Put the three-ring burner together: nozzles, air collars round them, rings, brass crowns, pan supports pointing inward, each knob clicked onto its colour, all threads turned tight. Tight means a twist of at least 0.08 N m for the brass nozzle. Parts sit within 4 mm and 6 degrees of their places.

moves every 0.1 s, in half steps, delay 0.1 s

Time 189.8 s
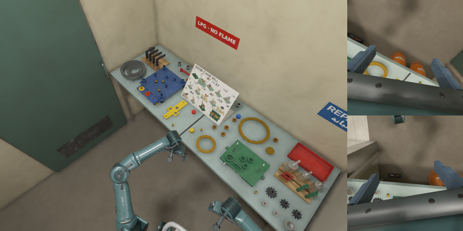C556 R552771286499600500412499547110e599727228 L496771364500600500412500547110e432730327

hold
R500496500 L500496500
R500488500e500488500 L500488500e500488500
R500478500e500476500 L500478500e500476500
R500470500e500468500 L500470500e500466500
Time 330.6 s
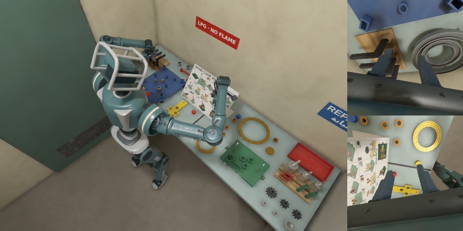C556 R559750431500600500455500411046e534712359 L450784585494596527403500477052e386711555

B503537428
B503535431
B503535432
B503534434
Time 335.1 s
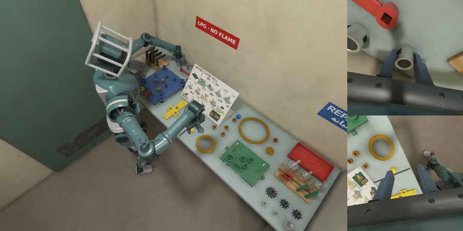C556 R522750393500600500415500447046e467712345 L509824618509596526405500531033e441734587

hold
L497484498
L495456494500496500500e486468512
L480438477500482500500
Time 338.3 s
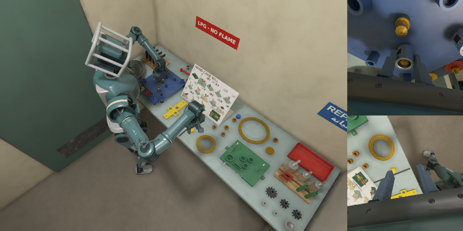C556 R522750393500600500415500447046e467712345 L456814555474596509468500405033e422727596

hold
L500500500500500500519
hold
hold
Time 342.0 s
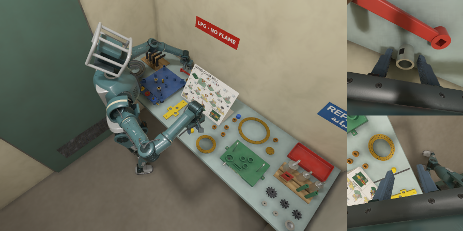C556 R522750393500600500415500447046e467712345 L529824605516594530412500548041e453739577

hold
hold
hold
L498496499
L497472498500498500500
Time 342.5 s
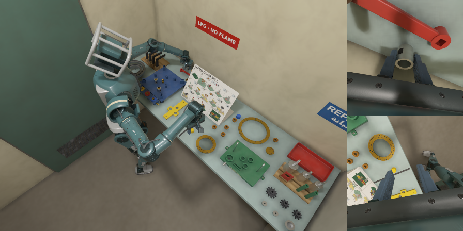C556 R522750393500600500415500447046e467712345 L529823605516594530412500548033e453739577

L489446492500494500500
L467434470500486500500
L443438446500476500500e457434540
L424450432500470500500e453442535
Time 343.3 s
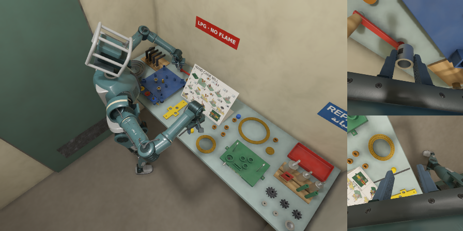C556 R522750393500600500415500447046e467712345 L503803582505594534401500514032e437719590

L412470421499464502500
L413468419500464500500
L413472419499466502500
L419480425499468502500e498490499
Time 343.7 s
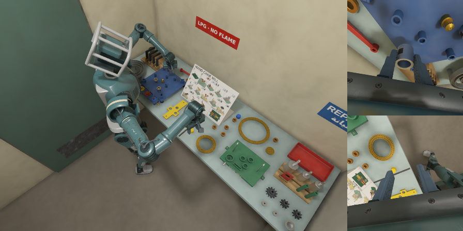C556 R522750393500600500415500447046e467712345 L483796565496594534401500487032e432717592

L428494435499470502500
L450520454499478502500
L472540474499488502500
L488530489
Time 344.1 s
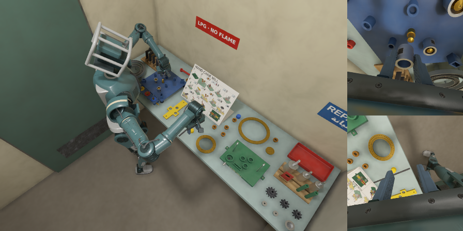C556 R522750393500600500415500447046e467712345 L472799555490594533404500471032e434718591

L497510498
hold
hold
L501510498
L500520497
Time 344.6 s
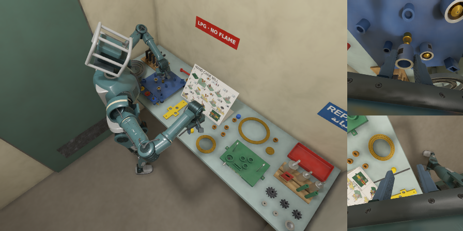C556 R522750393500600500415500447046e467712345 L471801554490594533404500471032e435719591

L498526499
L500528500
L500530500
L500530500
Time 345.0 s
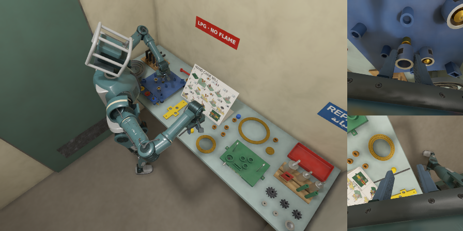C556 R522750393500600500415500447046e467712345 L471807554490594533404500471032e437722590

L500526500
L500522500
L500518500
L500512500
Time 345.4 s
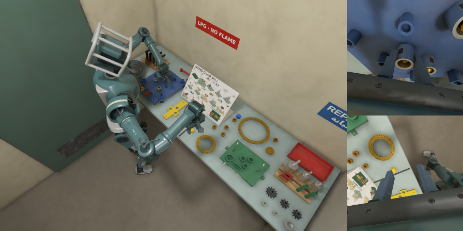C556 R522750393500600500415500447046e467712345 L471813554490594533404500471032e438725589

L500506500
hold
hold
L500500500500500500540
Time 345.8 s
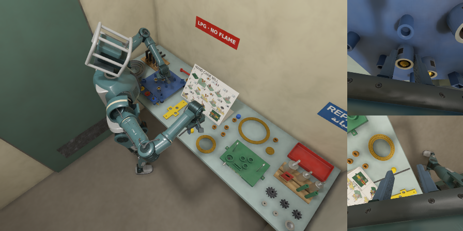C556 R522750393500600500415500447046e467712345 L471814554490594533404500471032e438725589

L500500500500500500540
L500500500500500500537
hold
hold
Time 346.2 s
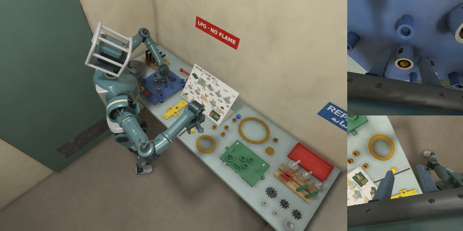C556 R522750393500600500415500447046e467712345 L471814554490594533404500471064e438725589

hold
hold
hold
L499480502
L500444503e485470506
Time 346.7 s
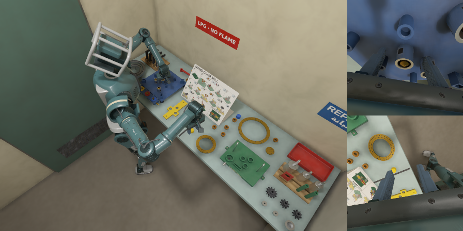C556 R522750393500600500415500447046e467712345 L471813554490594533404500471074e438725590

L500424523498496499500e463458515
L501426558496490499500e431466528
L499446590493486500500e409488534
L499470610492484497500
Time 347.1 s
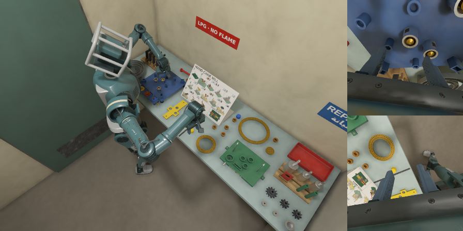C556 R522750393500600500415500447046e467712345 L471798563489595530406500466074e424718595

L500484618492482497500
L500488618492482497500
L496488620491482496500
L488490619492482494500
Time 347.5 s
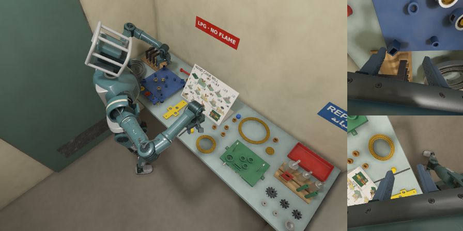C556 R522750393500600500415500447046e467712345 L471794589488597521411499454074e407721599

L480488618494480495500
L473488615494480495500
L464488613492482494500
L455488612492482494500
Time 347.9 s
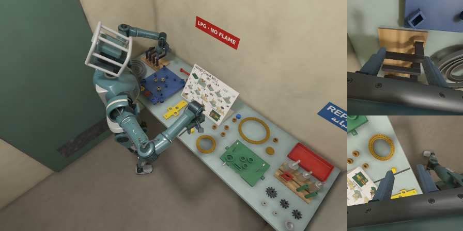C556 R522750393500600500415500447046e467712345 L467792614490599513419499441074e397723599

L448488608493480492500
L443488605493480492500
L441490601495482494500
L438494601495482494500
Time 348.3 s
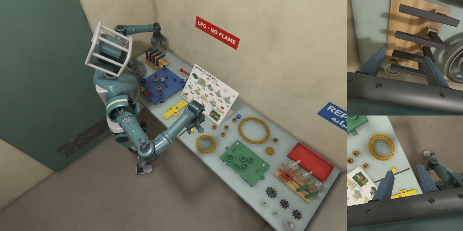C556 R522750393500600500415500447046e467712345 L455789638495600505429500430074e393725599

L443512592495484494500
L453542575496488495500
Re500502500 L468560551498492499500e544502501
L485564526500494500500e539506502
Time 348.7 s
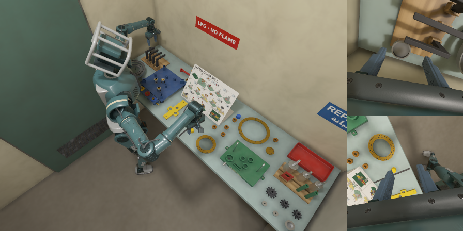C556 R522750393500600500415500447046e467712345 L444795657499600500437499423074e400725599

L497546510e521512499
L498522503
L500504500
hold
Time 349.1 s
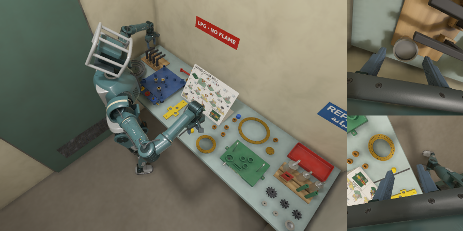C556 R522750393500600500415500447046e467713345 L443803659499600500438500421074e403727599

hold
hold
L497526500
L496552499498500499500
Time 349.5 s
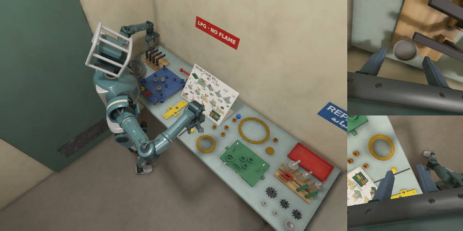C556 R522750393500600500415500447046e467713345 L443805659499600500438500421074e404727599

L497554500
L500540500
L500520500
L500506500
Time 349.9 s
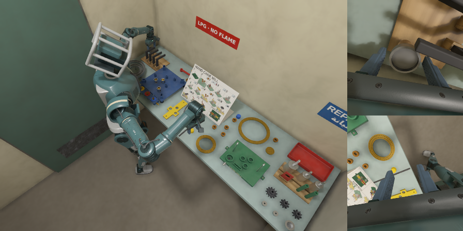C556 R522750393500600500415500447046e467713345 L442814659500600499438499421074e408731598

hold
hold
L500500500500500500478
hold
hold
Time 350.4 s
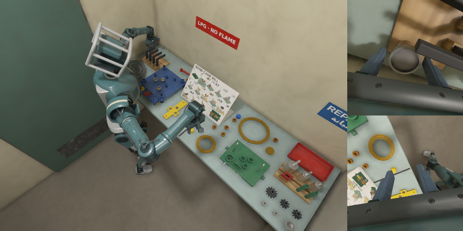C556 R522750393500600500415500447046e467713345 L442814659500600499438499421066e408731598

hold
hold
hold
L500484500
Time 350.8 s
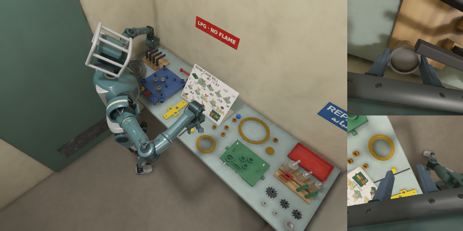C556 R522750393500600500415500447046e467713345 L442814659500600499438499421057e408731598

L500452500
L500418500
L501392498
L511386483
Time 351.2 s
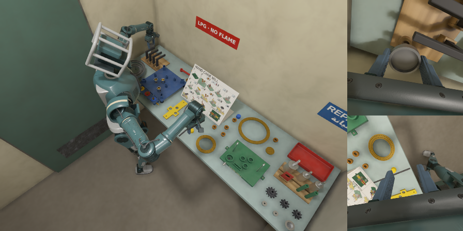C556 R522750393500600500415500447046e467713345 L442797659500600500438500422057e400726599

L523394457500496500500
L538420431500494500500
L552456409500492500500
L561482393500492500500
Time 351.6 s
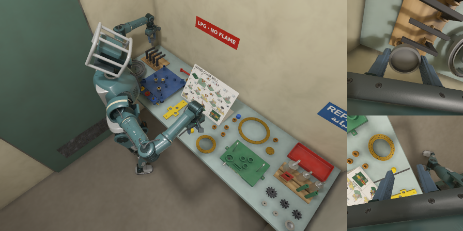C556 R522750393500600500415500447046e467713345 L450780645500600500441500419057e390725598

L563496387498492499500
L562502386498492499500
L564502383498492499500
L564502386497492500500
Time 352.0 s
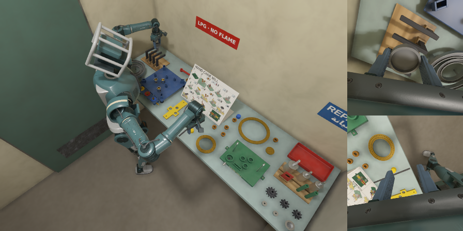C556 R522750393500600500415500447046e467713345 L463779620500600501446501416057e391725598

L564504386497492500500e539480502
L563504384498490499500e549476502
L563502384498490499500
L562502386498492499500
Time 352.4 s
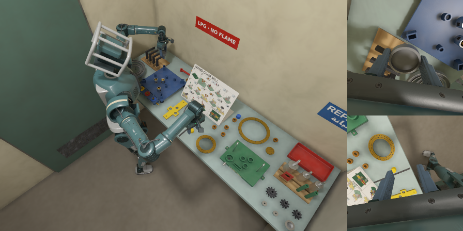C556 R522750393500600500415500447046e467712345 L477779595500600501453501412057e402721599

L560502388497492500500
L560500388497492500500e582478487
L562500389498492499500e589474479
L560502388498492499500e592476472
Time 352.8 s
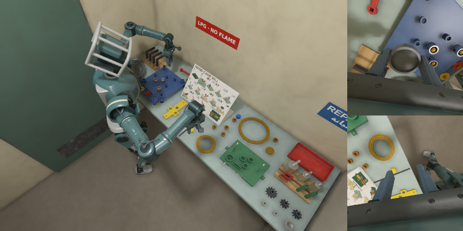C556 R522750393500600500415500447046e467712345 L490780570499600500458500409057e420716596

L560500388498490499500e596478463
L562500389498490499500
L560500388498492499500
L557504392500492500500
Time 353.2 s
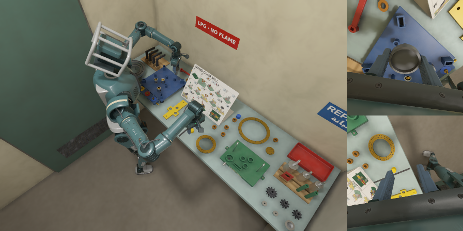C556 R522750393500600500415500447046e467712345 L503780545499600500464500407057e442712586

L554512403500492500500
L541528423498494499500
L525546454
L510542480
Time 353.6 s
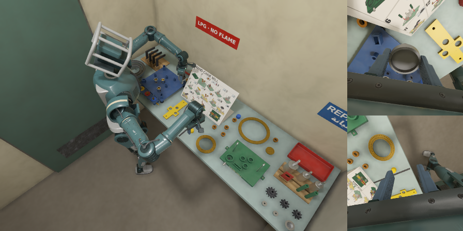C556 R522750393500600500415500447046e467712345 L512786528499600500469500405057e456715575

L504520495
hold
hold
B500499501
B498496507
